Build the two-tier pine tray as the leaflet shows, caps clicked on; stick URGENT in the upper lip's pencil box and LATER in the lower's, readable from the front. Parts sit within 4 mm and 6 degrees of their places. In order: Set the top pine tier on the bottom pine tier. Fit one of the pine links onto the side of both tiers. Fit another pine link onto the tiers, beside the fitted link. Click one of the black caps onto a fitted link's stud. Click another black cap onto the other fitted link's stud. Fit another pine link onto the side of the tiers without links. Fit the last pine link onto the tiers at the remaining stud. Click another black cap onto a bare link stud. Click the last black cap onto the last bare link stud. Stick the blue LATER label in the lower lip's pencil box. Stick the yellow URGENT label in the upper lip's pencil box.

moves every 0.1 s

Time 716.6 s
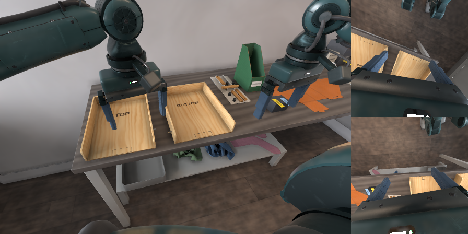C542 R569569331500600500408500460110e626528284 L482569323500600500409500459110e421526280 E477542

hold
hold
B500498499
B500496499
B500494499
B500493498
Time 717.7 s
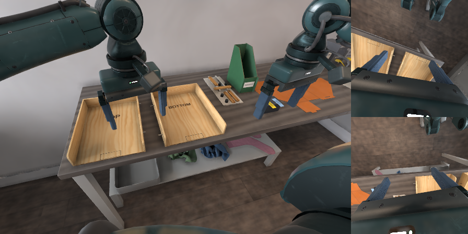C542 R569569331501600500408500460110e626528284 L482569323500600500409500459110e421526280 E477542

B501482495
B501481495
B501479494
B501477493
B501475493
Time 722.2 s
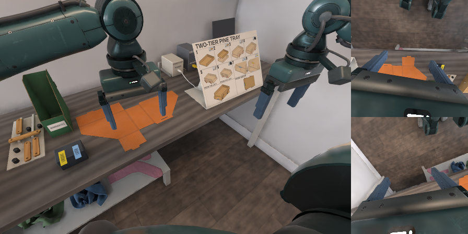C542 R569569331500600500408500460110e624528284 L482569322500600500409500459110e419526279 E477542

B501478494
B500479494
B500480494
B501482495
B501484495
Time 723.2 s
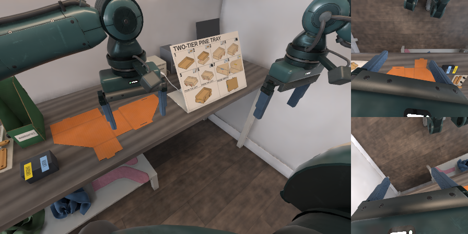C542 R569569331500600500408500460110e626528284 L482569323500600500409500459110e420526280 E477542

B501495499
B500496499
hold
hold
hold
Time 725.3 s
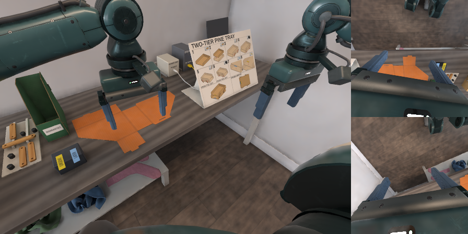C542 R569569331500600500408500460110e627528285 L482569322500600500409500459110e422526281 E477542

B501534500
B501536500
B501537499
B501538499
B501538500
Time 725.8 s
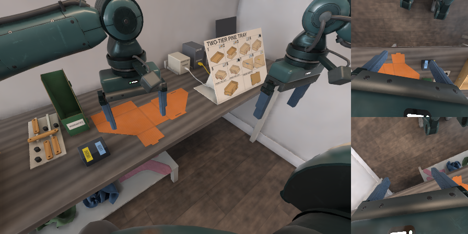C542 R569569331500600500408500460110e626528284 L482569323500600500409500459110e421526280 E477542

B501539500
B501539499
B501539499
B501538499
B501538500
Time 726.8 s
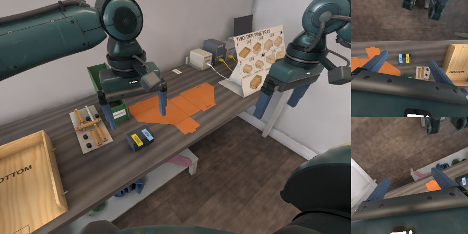C542 R569569331501600500408501460110e628528285 L482569323500600500409500459110e423526281 E477542

B500529499
B500528499
B501526500
B501524500
B501521500
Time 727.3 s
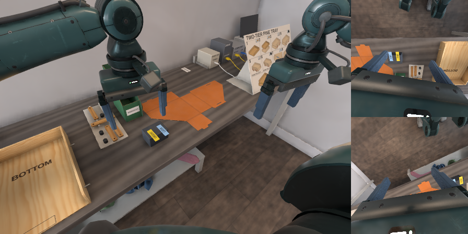C542 R569569331501600500408501460110e627528284 L482569322500600500409500459110e422526280 E477542

B500518500
B500515500
B500512499
B500509499
B500506500
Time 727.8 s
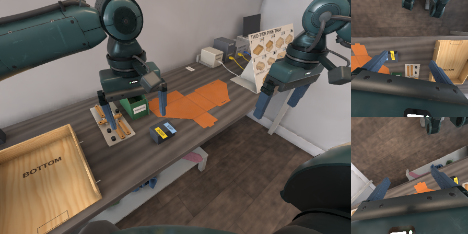C542 R569569331501600500408500460110e626528284 L482569323500600500409500459110e421526280 E477542

hold
hold
hold
hold
hold
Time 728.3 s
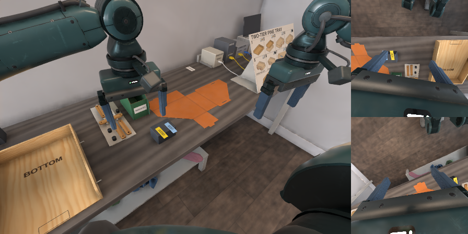C542 R569569331500600500408500460110e626528284 L482569323500600500409500459110e421526280 E477542

L484506493
L466513486
L451518480
L444520477500499500493
L440519476500498500500e449512461
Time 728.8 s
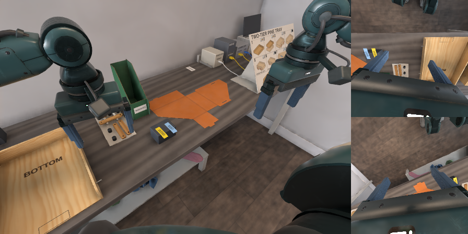C542 R569569331500600500408500460110e626528284 L459577313500600501409501458103e402532270 E477542

L438517476499498500489e453509456
L438515477499498500500
L438513478499498500493
L436510478500497501500
L436509479500497501492
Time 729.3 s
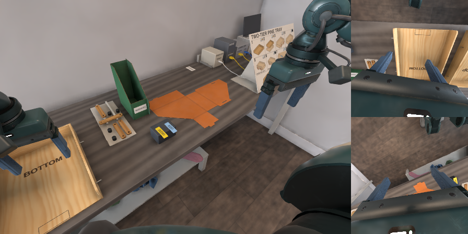C542 R569569331500600500408500460110e626528284 L424584300500600501411501454084e380537244 E477542

L435507480499497500500
L435505481499497500492e485500451
L435503481500497501500
L436501482500497501493
L435501482500497500500
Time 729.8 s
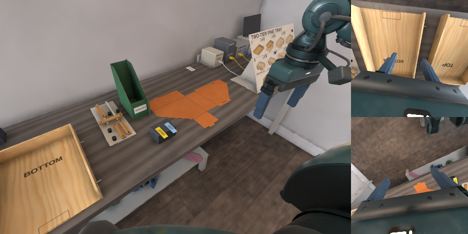C542 R569569331500600500408500460110e626528284 L392586291500600500413500450065e373539218 E477542

L434500482500497500492
L435500480500497501500
L436500479500497501492
L437501478500497501500
L437502475500497500496e501498490
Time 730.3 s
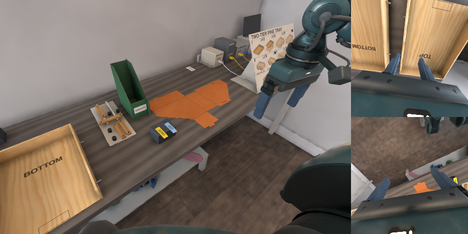C542 R569569331500600500408500460110e626528284 L352587277501600500417501445045e372540206 E477542

L439503472500498500500e501498492
L440504468500498501500e501499495
L443507464500497501500e501501495
L447509460e500501496
L454515460500498501500e499503497
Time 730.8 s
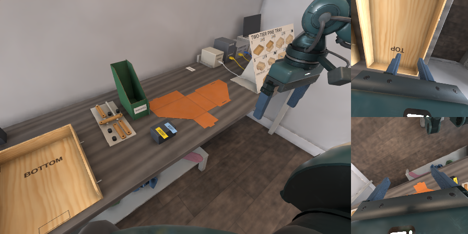C542 R569569331500600500408500460110e626528284 L322591257501600500419501441045e373540202 E477542

L462521465e500504501
L474526477500499501500
L485527488
L493517495
L498506499
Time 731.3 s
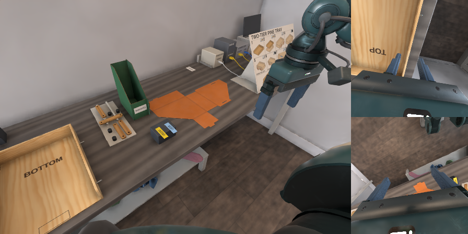C542 R569569331500600500408500460110e626528284 L311602247500600500420501440045e373543204 E477542

hold
L501500501
L501502501
L501513500
L502525500
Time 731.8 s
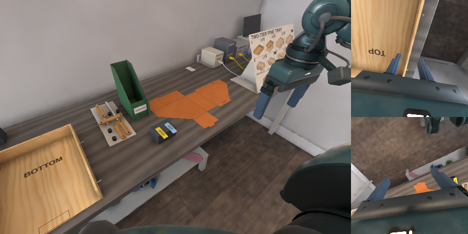C542 R569569331500600500408500460110e626528284 L312606247500600500420500440045e372544203 E477542

L502530500499500500500
L501529500
L500528500
L500526500
L500515500
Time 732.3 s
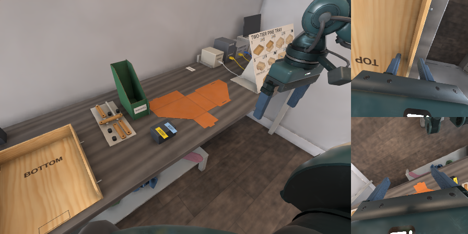C542 R569569331500600500408500460110e626528284 L312620247500600499420500440045e373549206 E477542

L500504500
L500500500
L500500500500499500460
L500500500500499500460
L500499500500500500460
hold
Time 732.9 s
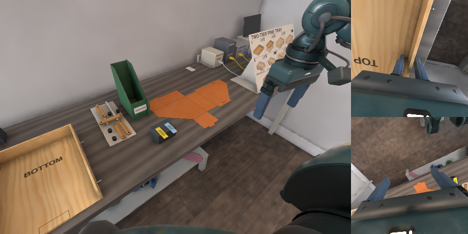C542 R569569331500600500408500460110e626528284 L312621247500600499420500439022e373549206 E477542

L500500500
hold
hold
hold
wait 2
R489505488499503502500 L501482501
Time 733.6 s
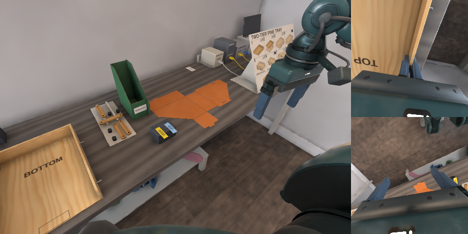C542 R569569331500600500408500460110e626528284 L312621247500600499420500440006e373549206 E477542

R477510477497507505500 L502462504
R467512473495510508500 L505448514
R458514474493513510500 L511446525e498483505
R452516480492515511500 L522462540e499487511
R451515488490516512500 L533481549e499495515
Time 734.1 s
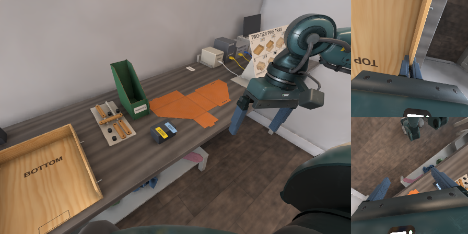C542 R550576318485599492403484481110e624538290 L317598258499600499421499439006e372542207 E477542

R450514496489517512500 L544492550e499499513
R451513502488517512500 L551494545501500499500e500499507
R451511506486517511500 L556494540e500499506
R453510510485517511500 L557494536501499498500e500499510
R454509513485517511500 L558494537e501500516
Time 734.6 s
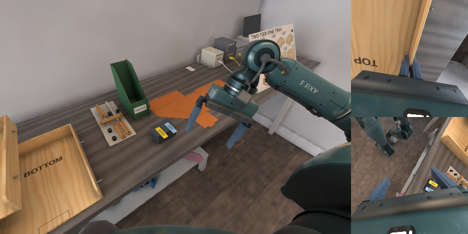C542 R526582318462590478408465514110e608565306 L341595280498600499421498438006e372541213 E477542

R455508515484517510500 L557495538e501499523
R456508515483516509500 L550500537e503500527
R455509515483515509500 L542507534e504501527
R454510513483514509500 L527518523e504507519
R454510510482513509500 L513524511e502509509
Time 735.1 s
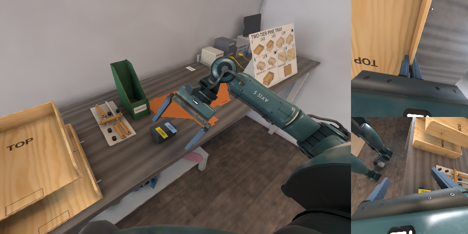C542 R498587326437570466426461556110e592579311 L369597300499600499422498438006e374542226 E477542

R452512506482511508500 L505518503
R451514503483510507500
R455514498485509505500
R459514492486507504500
R466513489490505504500
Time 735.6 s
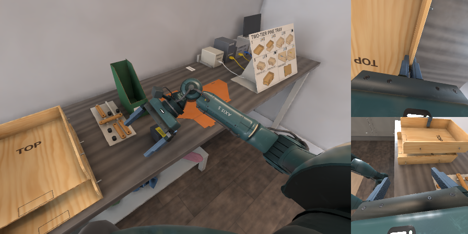C542 R472594326424550458441476577110e574591312 L370602301499600499421499438006e374544227 E477542

R475511488493504503500
R486506492 L500499500501500499500
hold
hold
hold
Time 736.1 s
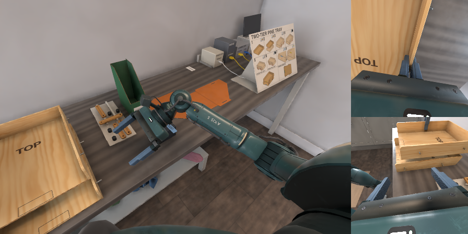C542 R465597323421545458445479581110e570594310 L370602301499600499421499438006e374544227 E477542

hold
hold
R501500500
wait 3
L502504500
L503508500501501499500
